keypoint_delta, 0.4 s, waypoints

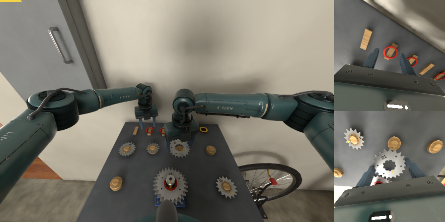R 50 385 296, 0 100 0, 96 0 29, 84. L -104 438 476, 0 100 0, 97 0 23, 57. Base. Head 0 35. Camera 481, 0 58 81, 100 0 0

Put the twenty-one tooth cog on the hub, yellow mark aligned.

R472483409509500542489499457 L500500500 B500500500 E500500
